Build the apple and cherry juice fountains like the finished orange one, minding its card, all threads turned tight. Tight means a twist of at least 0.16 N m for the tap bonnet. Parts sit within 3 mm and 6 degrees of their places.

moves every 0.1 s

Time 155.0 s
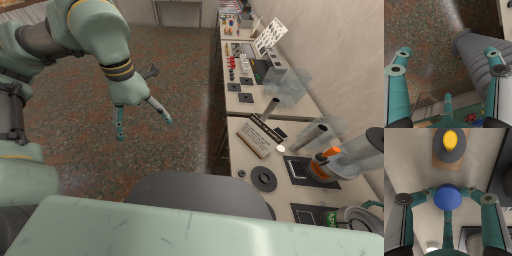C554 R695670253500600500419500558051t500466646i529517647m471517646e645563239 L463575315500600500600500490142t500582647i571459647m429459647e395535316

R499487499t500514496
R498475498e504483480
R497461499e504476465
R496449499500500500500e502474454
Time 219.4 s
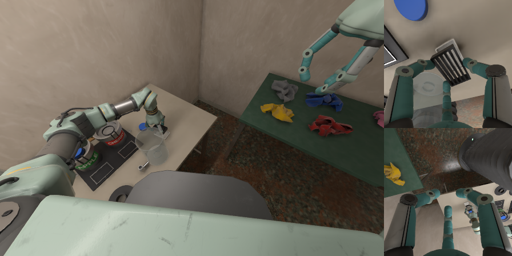C554 R572541314500600500401500484038t500473647i524513647m477514647e624504271 L450656364500600500545500589059t500541647i529480646m471480646e403585313

L503518500495501510500t500491498i496506498m504506498
L504522500495501510500i497505499m503505499
L502519500497501507500t500493499i500503500m500504500
L501512500499500503500t500495499i501503500m499503500
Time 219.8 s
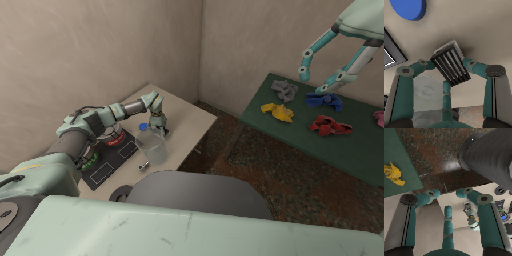C554 R572541314500600500401500484038t500473647i524513647m477514647e624504271 L451663364490599494545509589057t500540647i528480646m472480646e410586316

L500506499i502502500m498502500
Lt500496499i502502500m498502500
Lt500495499m499503500
Lt500493498i498504499m502504499
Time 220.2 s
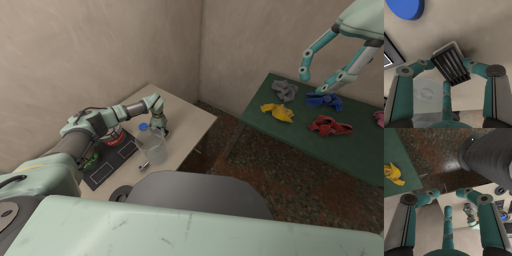C554 R572541314500600500401500483038t500473647i524513647m477514647e624504271 L451665364489599494545510589059t500541647i529480646m471480646e412587316

Lt500491499i496506499m504506499
hold
Li497505499
Lt500493498i499504499m501504499
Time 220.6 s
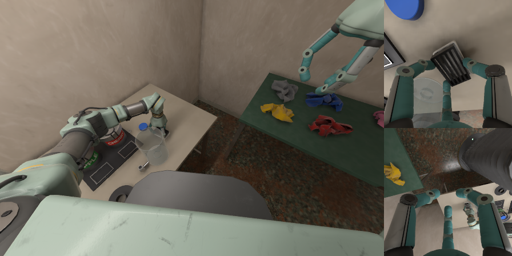C554 R572541314500600500401500484038t500473647i524513647m477514647e624504271 L451665364489599494545510589057t500540647i528480646m472480646e411587316

Lt500494499i501503500m499503500
Lt500495499i502502500m498502500
Lt500496499i503502500m498502500
L499500499m497502500
L498501498500499501500i501503500m499502500
L499502497t500492498i497505499m503505499
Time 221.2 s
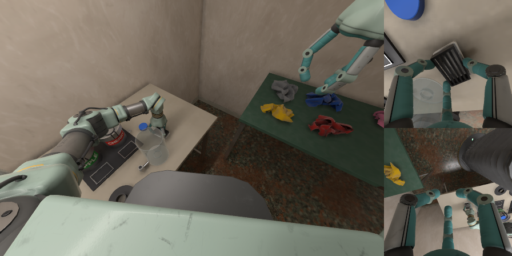C554 R572541314500600500401500483038t500473647i524513647m477514647e624504271 L450665364489599494545510589059t500541647i530480646m471480646e412587316

L502501496t500489498i493507498m507507498
L503501497499500498500t500488498i492508498m508508498
L501501498497500495500t500489498i494506498m505507498
L499501500497500493500t500492498i498505499m502505499
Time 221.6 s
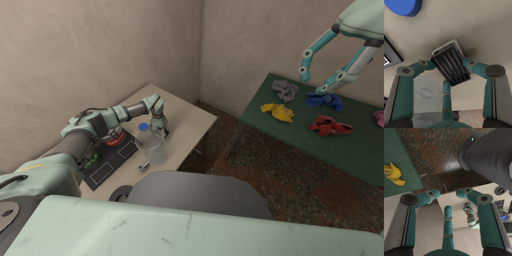C554 R572541314500600500401500483038t500473647i524513647m477514647e624504271 L451666364492599492545511589056t500540647i528480646m472481646e412588316

Lt500493499i501503500m500503500
L499499501t500494499i502503500m498503500
L500498502t500495499i502502500m498502500
L501499502502499499500t500496499i502502500m498502500
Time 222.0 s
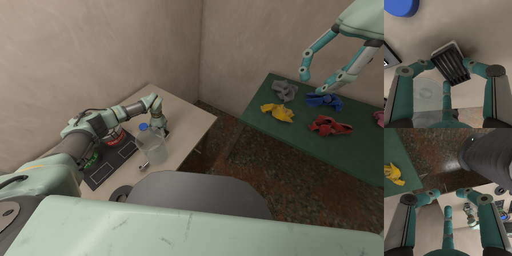C554 R572541314500600500401500483038t500473647i524513647m477514647e624504271 L451666364495599491545510589059t500541647i529480646m471480646e412588316

L500502500506499497500
L499504497508500496500t500494499i499504500m501504500
L498503496507500496500t500491499i496506499m504506499
L498502497t500490498i495506498m505506498
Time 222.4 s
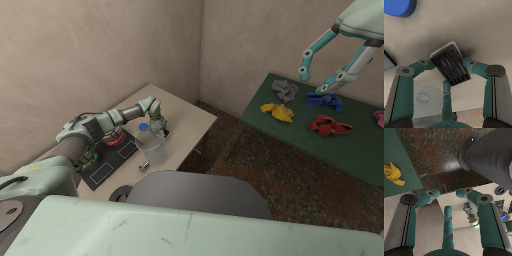C554 R572541314500600500401500483038t500473647i524513647m477514647e624504271 L451668364499600499545502589057t500540647i528480646m472480646e408590313

L499500498502500499500t500492498i497505499m503505499
Lt500493499i500503500m500504500
L500499499t500495499i502502500m498503500
Li502502500m498502500
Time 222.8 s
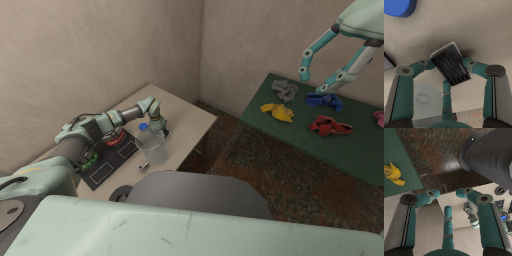C554 R572541314500600500401500484038t500473647i524513647m477514647e624504271 L451668364500600500545501589058t500541647i529480646m471480646e407591312

Lt500496499i502502500m497502500
Lt500497499i502502500m498501500
Lt500499500i500501500m500501500
L500498499t500501500i501500500m499500500
L500497499t500502500i502499500m498499500
Lt500503500i503498500m497498500
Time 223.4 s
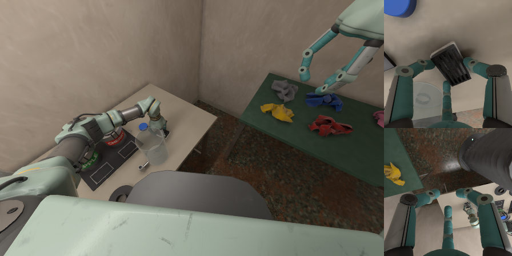C554 R572541314500600500401500483038t500473647i524513647m477514647e624504271 L451668364499600500545501589061t500543647i530479646m470479646e407591312

L499497499t500504500i504498500m496498500
L499496499t500506500i509496501m490496501
L499490499t500503500i509497501m491497501e500499500
L500484499
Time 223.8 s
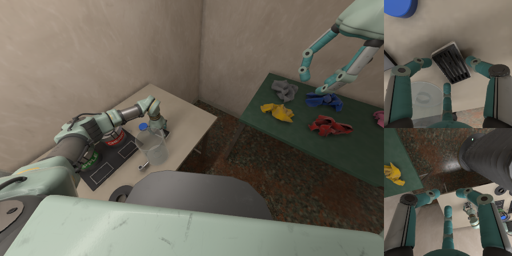C554 R572541314500600500401500483038t500473647i524513647m477514647e624504271 L451667364499600500545501589074t500548647i536476647m464477646e407590312

L500485499i504500500m497500500
hold
Lm499500500
Lm499500500
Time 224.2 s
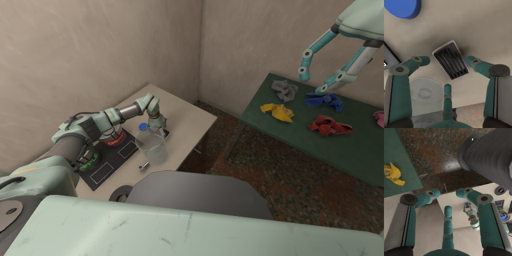C554 R572541314500600500401500483038t500473647i524513647m477514647e624504271 L451663364499600500545501589080t500548647i542476647m459476647e406589312

hold
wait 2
Lt500515500i491505501m509505501
Li495503503m505503503
Lt500513499i495503502m505503502
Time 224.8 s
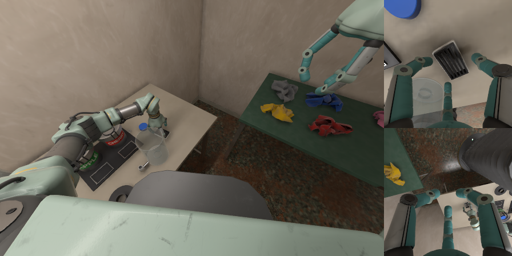C554 R572541314500600500401500484038t500473647i524513647m477514647e624504271 L451663364499600500545501589081t500561647i537479649m464479649e406589312

Lt500509500i495503502m505503502
Lt500507500i494504502m506504502
Lt500506500i493504501m506504501
Lt500506500i492505500m508505500
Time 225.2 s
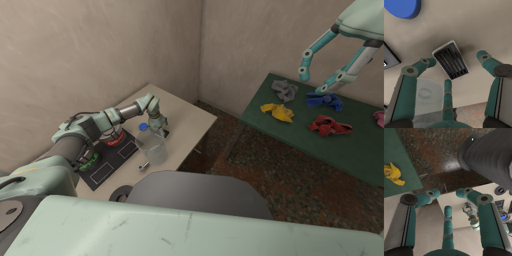C554 R572541314500600500401500484038t500473647i524513647m477514647e624504271 L451663364499600500545501589078t500569647i531482651m469482651e406589312

Lt500506500i491505500m509505500
Lt500505500i491505499m509505499
Li491505499m509505499
Li490506498m510506498
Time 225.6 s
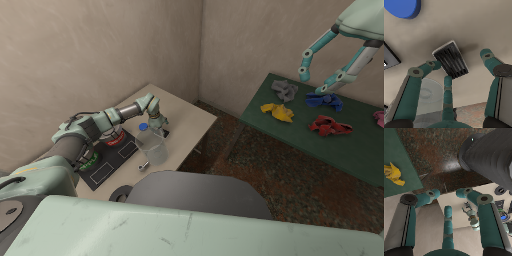C554 R572541314500600500401500483038t500473647i524513647m477514647e624504271 L451663364499600500545501589067t500576647i521488650m479488650e406589312

Li490506498m510505498
Li491505497m510505497
hold
L497501493t500502500
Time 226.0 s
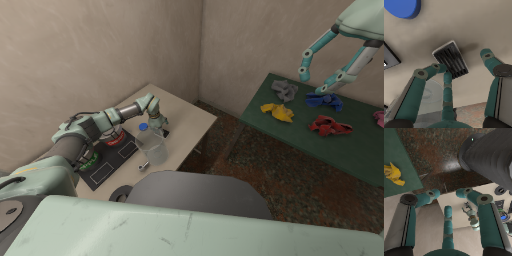C554 R572541314500600500401500483038t500473647i524513647m477514647e624504271 L451663364499600500545501589051t500576647i510494647m490494647e406589312

L493505482
L491512478501499499500m500501500
L492520483
L496520492
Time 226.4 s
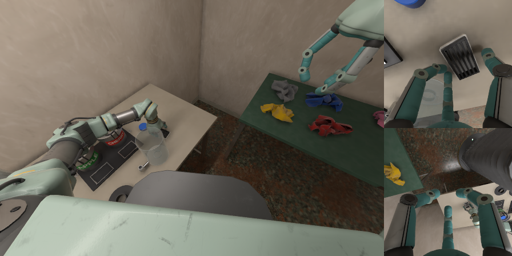C554 R572541314500600500401500483038t500473647i524513647m477514647e624504271 L449668359500600500544499590050t500578647i509495647m491495647e402592308

L498514497
hold
L501501499
hold
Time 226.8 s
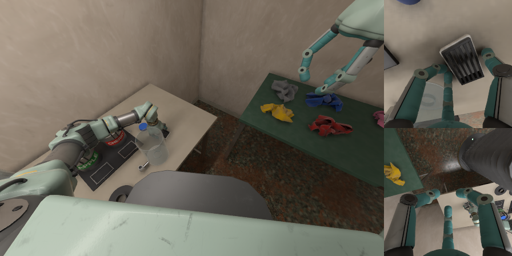C554 R572542314500600500401500484038t500473647i524513647m477514647e624504271 L449671359500600500544500590050t500578647i509495647m491495647e402594307

L500499499
hold
hold
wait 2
Lt500492502
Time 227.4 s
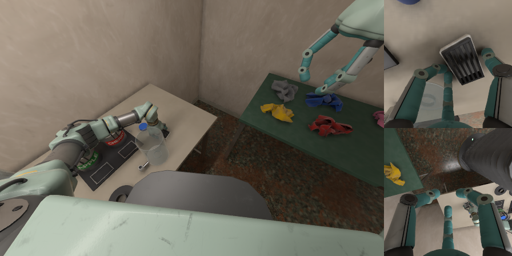C554 R572541314500600500401500483038t500473647i524513647m477514647e624504271 L449671359500600500544500590050t500578647i509495647m491495647e403594308

hold
Lt500493501
Lt500495500
Lt500495500
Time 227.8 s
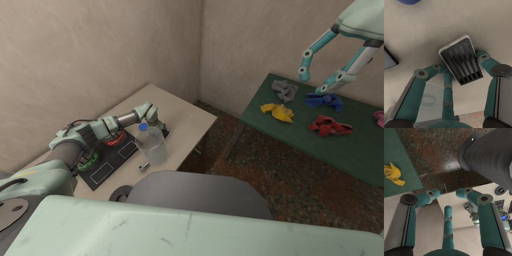C554 R572541314500600500401500484038t500473647i524513647m477514647e624504271 L449671359500600500544499590044t500569648i509495647m491495647e403594308

Lt500495500
Lt500495500
Lt500494500
Lt500493500i499501500m501500500
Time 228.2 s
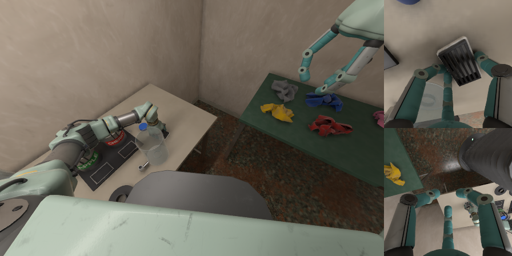C554 R572541314500600500401500483038t500473647i524513647m477514647e624504271 L449671359500600500544500590042t500565648i509494647m491495647e403594308

Lt500492500m501501499
Lt500491500i498503500m501503499
Lt500490500i498505500m501505499
Lt500489500i498506499m501507498
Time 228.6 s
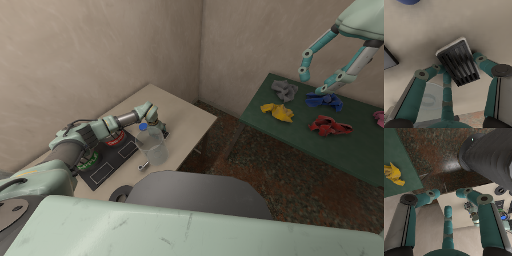C554 R572541314500600500401500483038t500473647i524513647m477514647e624504271 L449671359500600500544499590040t500561648i509493648m491493647e403594308

hold
L500494499
L500485499500499500500
L494475502500497500500
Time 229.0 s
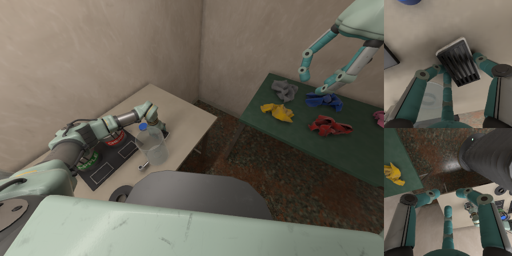C554 R572541314500600500401500484038t500473647i524513647m477514647e624504271 L449670359500600500544500590039t500561648i509493648m491493647e402593308

L483467507500495500500
L468465514500492500500
L456468519500489500500
L447472523500487500500
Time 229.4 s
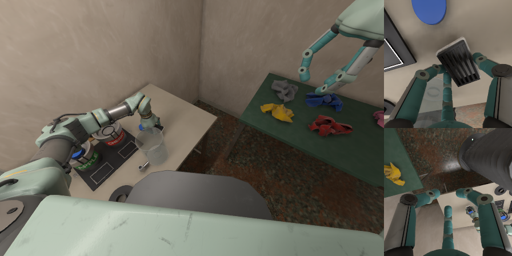C554 R572541314500600500401500483038t500473647i524513647m477514647e624504271 L440659363500600500537500593039t500561648i509493648m491493647e397586308

L443474525500485500500
L442475526500484500500
L442475526500482500500
L442475526500481500500
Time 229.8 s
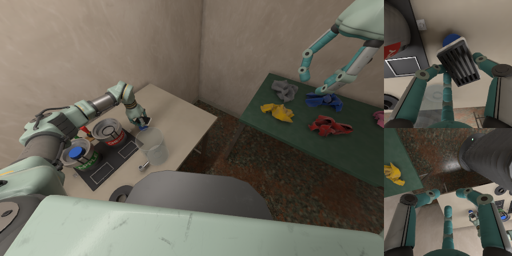C554 R572541314500600500401500483038t500473647i524513647m477514647e624504271 L421651372500600500519500598039t500561648i509493648m491493647e392579308

L442474525500480500500
L446471516500480501500
L454466501500479501500
L471463481501479501500
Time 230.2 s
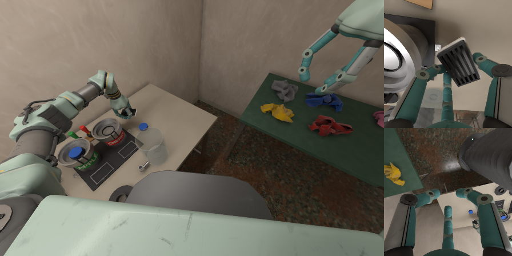C554 R572541314500600500401500483038t500473647i524513647m477514647e624504271 L402642378500600499495501600039t500561648i509493648m491493647e390573309

L492465461501478501500e465491470
L511469447500478500500
L522473441500478500500
L523477436498477500500t500490501i501498499m498501500
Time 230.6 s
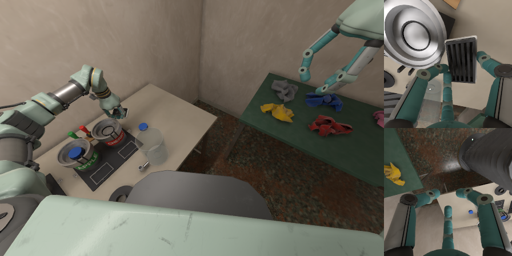C554 R572541314500600500401500483038t500473647i524513647m477514647e624504271 L403630365500600502471498596041t500568646i508498647m493494646e378569297

L523479433497476500500i501497500m496502501
L522483433496476499500i501497500m498499501
L522485436496477499500m500499501
L523493442498479499500m501499500
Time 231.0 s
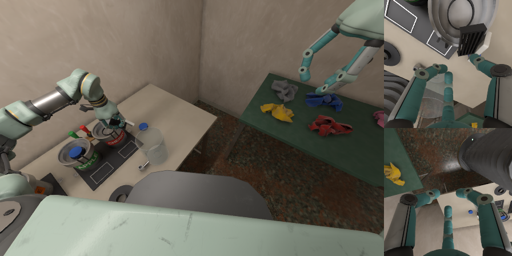C554 R572541314500600500401500483038t500473647i524513647m477514647e624504272 L411623344499600501447499585035t500555648i509495647m490496647e369567286

L523510448498481499500
L520532460498482499500
L513549475499483499500
L507559488499485499500
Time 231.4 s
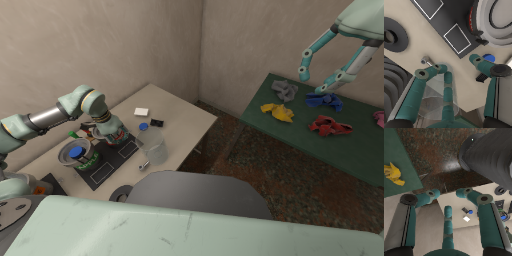C554 R572541315500600500401500484038t500473647i524513647m477514647e624504272 L417631329500600500430500571034t500555648i509495647m491495647e367571280

L502564495500487500500
L500560498500489500500
L500551499500492500500
L500535499500494500500
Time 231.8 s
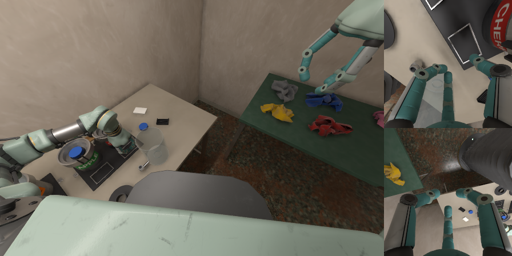C554 R572541314500600500401500483038t500473647i524513647m477514647e624504271 L418652328500600499420501561034t500555648i509495647m491495647e370581278

L500519499
hold
hold
hold
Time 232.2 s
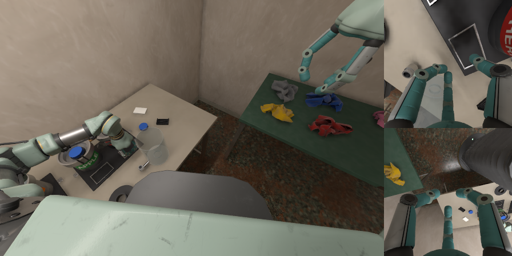C554 R572541314500600500401500483038t500473647i524513647m477514647e624504271 L418657328500600499419501558034t500555648i509495647m491495647e371583278

hold
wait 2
L501491510501503500500t500486499i527484500m473484500
L501483523501507500500t500488499i528484500m472483500
L502474538500513500500
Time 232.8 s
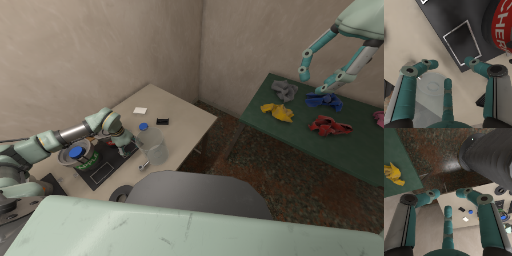C554 R572541314500600500401500484038t500473647i524513647m477514647e624504272 L418654333500600500422500562060t500544647i530482647m470482647e372583280

L502469547500517500500i511494499
L502466552500522500500
L500464554500525500500m498499500
L496462552500529500500
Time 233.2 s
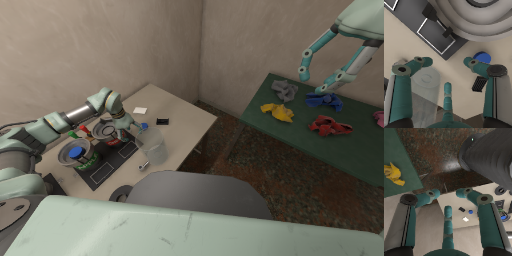C554 R572541314500600500401500483038t500473647i524513647m477514647e624504271 L418643351500600499440501580070t500543647i537479646m463478647e377579291

L490460549501530500500
L481458543501532500500
L472457538501532500500
L463458530501533500500
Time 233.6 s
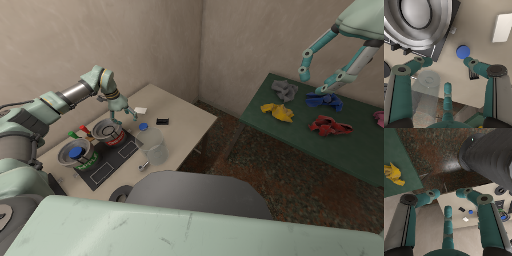C554 R572541314500600500401500483038t500473647i524513647m477514647e624504271 L411629366500600500473500596070t500543647i537479646m463478647e381570301

L456459523501532500500
L450462515501531500500
L447465510500529500500
L443473506500527501500
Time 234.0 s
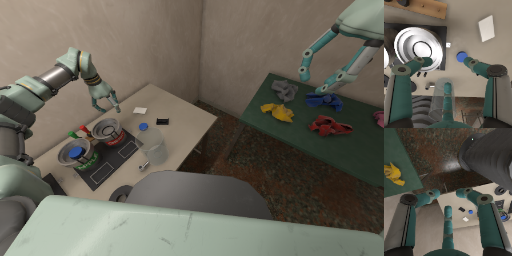C554 R572541314500600500401500483038t500473647i524513647m477514647e624504271 L394617372501600500508500600070t500543647i537479646m463478647e380560302

L444483505500524501500
L454502503500519501500
L469518502500514500500
L485520501500509500500
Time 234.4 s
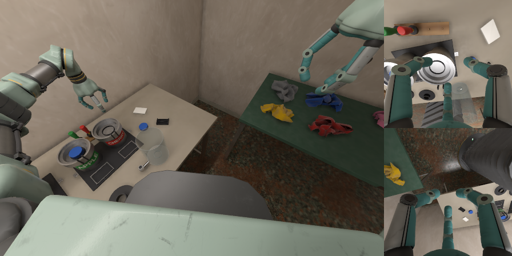C554 R572541314500600500401500484038t500473647i524513647m477514647e625504271 L379619373500600499530501596070t500543647i537479646m463478647e380557303

L495512500
hold
hold
hold
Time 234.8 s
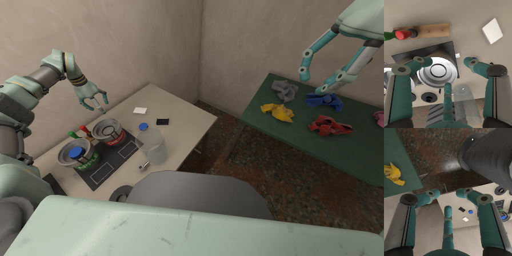C554 R572541314500600500401500483038t500473647i524513647m477514647e624504271 L378621373500600499532501595070t500543647i537479646m463478647e380558303

hold
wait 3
L502498499
hold
hold
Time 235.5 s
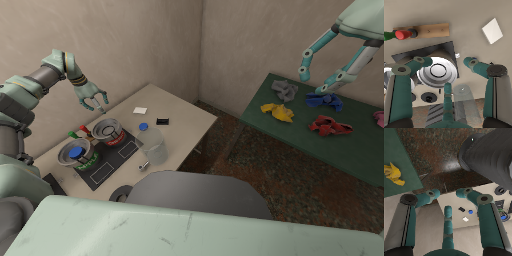C554 R572541314500600500401500484038t500473647i524513647m477514647e624504271 L379621373500600499532500595070t500543647i537479646m463478647e380558303

hold
L501498498
B504497502
B511492505
B519485509
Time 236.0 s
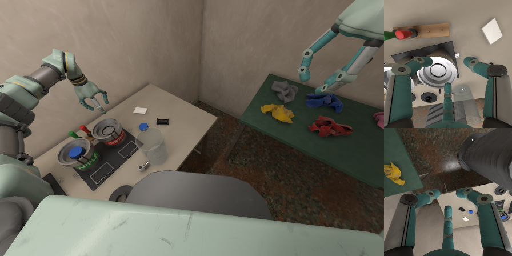C554 R572541314500600500401500483038t500473647i524513647m477514647e626504273 L379620374500600500532500595070t500543647i537479646m463478647e382558304

B527479512
B535474516
B541469519
B546466521
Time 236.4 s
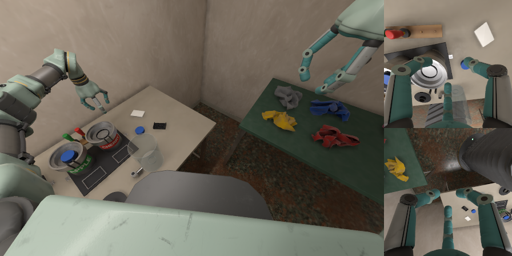C554 R573542315500600500401500484038t500473647i524513647m477514647e625505272 L380621374500600499532500595070t500543647i537479646m463478647e382558304

B549463522
B552461524
B553460525
B553460525
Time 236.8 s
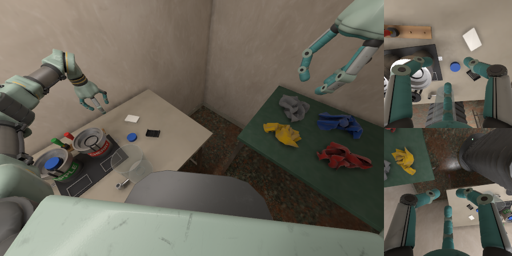C554 R572541315500600500401500483038t500473647i524513647m477514647e626504275 L379621374500600499532500595070t500543647i537479646m463478647e382558305

B552461524
B550463523
B546466521
B541470519
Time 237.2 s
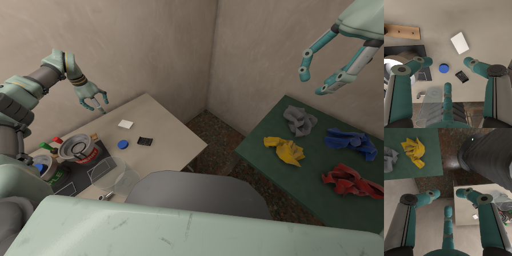C554 R572542314500600500401500483038t500473647i524513647m477514647e623504270 L378620373500600499532501595070t500543647i537479646m463478647e379558302

L498498497501500500500 B535474516
B528479513
B520484509
B512491506
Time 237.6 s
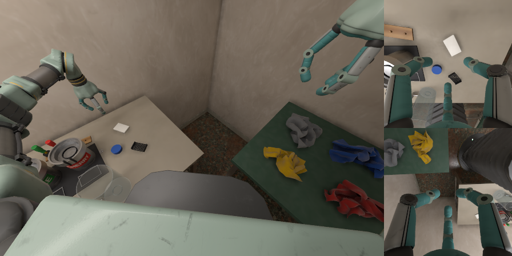C554 R572542313500600500401500483038t500473647i524513647m477514647e624504269 L378620373500600500532500595070t500543647i537479646m463478647e378558300

hold
hold
hold
hold
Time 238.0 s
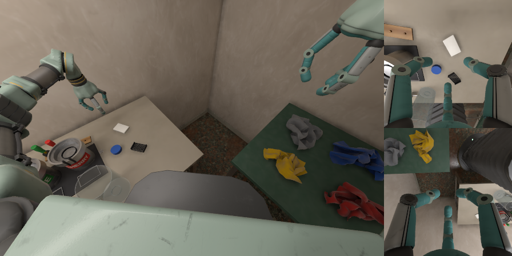C554 R572541314500600500401500483038t500473647i524513647m477514647e625504271 L379620373500600500532500595070t500543647i537479646m463478647e380558302

hold
hold
hold
hold
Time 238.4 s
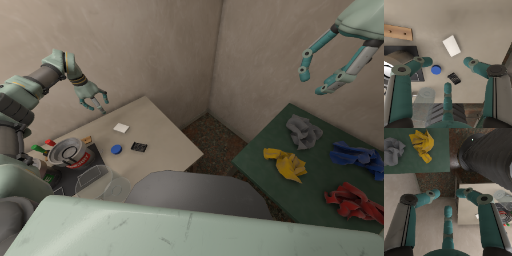C554 R572542314500600500401500484038t500473647i524513647m477514647e624504271 L379621374500600500532500595070t500543647i537479646m463478647e380558302

L500498497
hold
hold
hold
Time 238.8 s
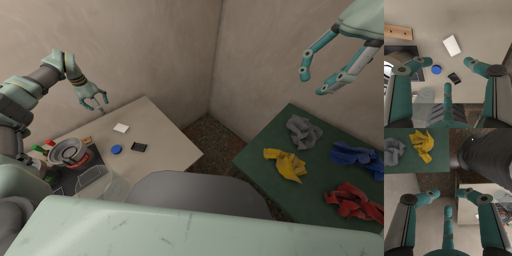C554 R572541314500600500401500483038t500473647i524513647m477514647e625504271 L379620374500600500532500595070t500543647i537479646m463478647e380558303

hold
R501502499e499503502 L501501499e503503503
R501509498e499510502 L501507498e503510503
R501518498e499519502 L501517498e503519503
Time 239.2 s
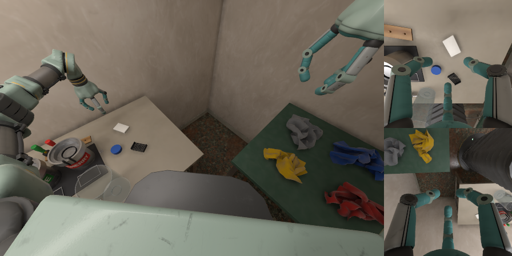C554 R572542314500600500401500483038t500473647i524513647m477514647e624504271 L379621374500600500532500595070t500543647i537479646m463478647e380558302

R501527498e500527502 L501526498e503527503
R501531499e500530502 L501531498e504531504
R501529499e500529502 L501529499e503530503
R501527499e499528502 L501526499e503528503
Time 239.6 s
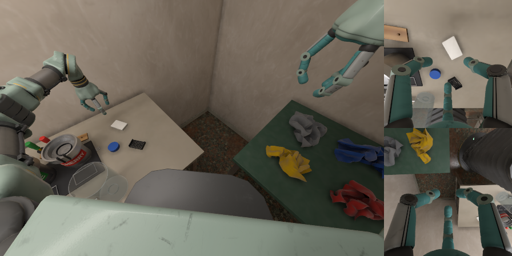C554 R572543314500600500401500483038t500473647i524513647m477514647e625505271 L379622374500600500532500595070t500543647i537479646m463478647e380559303

R501526498e499528502 L501525498e503528503
R500523497e498526502 L501521498e503526503
R500515498e497520501 L500514498e502521503
hold
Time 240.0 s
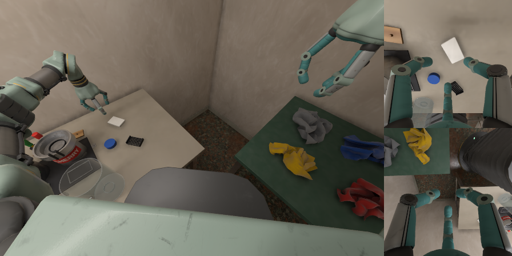C554 R572542314500600500401500483038t500473647i524513647m477514647e625505271 L379621373500600500532500595070t500543647i537479646m463478647e380559302

hold
hold
hold
hold
